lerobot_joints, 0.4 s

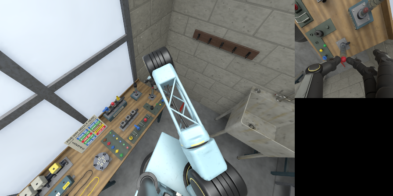R joints -51 69 -19 77 31 38 -30, 668 501 203, 1 2 -100, 65 76 2, 14, tips 0 -21 175, 30 95 176, 0 17 178, -30 95 176. Torso joints 856. Base. Head 27 59. Camera 1 234 1172, 46 23 -86, 45 -89 0
{"j1.pos": -51.1, "j2.pos": 69.2, "j3.pos": -19.3, "j4.pos": 76.8, "j5.pos": 30.8, "j6.pos": 38.0, "j7.pos": -30.1, "grip.pos": 9, "thumb_x.pos": 0.0, "thumb_y.pos": -20.9, "thumb_z.pos": 175.5, "index_x.pos": 30.3, "index_y.pos": 95.2, "index_z.pos": 176.2, "middle_x.pos": 0.0, "middle_y.pos": 16.8, "middle_z.pos": 177.8, "ring_x.pos": -30.3, "ring_y.pos": 95.2, "ring_z.pos": 176.3, "t1.pos": 856.0, "forward.pos": 0.0, "left.pos": 0.0, "turn_left.pos": 0.0, "pan.pos": 26.6, "tilt.pos": 59.1}

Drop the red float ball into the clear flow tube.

{"j1.pos": -51.1, "j2.pos": 69.1, "j3.pos": -19.3, "j4.pos": 76.9, "j5.pos": 30.8, "j6.pos": 38.0, "j7.pos": -30.1, "grip.pos": 13, "thumb_x.pos": 0.0, "thumb_y.pos": -24.4, "thumb_z.pos": 175.5, "index_x.pos": 30.3, "index_y.pos": 96.1, "index_z.pos": 175.8, "middle_x.pos": 0.0, "middle_y.pos": 20.8, "middle_z.pos": 177.8, "ring_x.pos": -30.3, "ring_y.pos": 96.1, "ring_z.pos": 175.8, "t1.pos": 856.0, "forward.pos": -0.1, "left.pos": 0.0, "turn_left.pos": 0.0, "pan.pos": 26.4, "tilt.pos": 59.1}
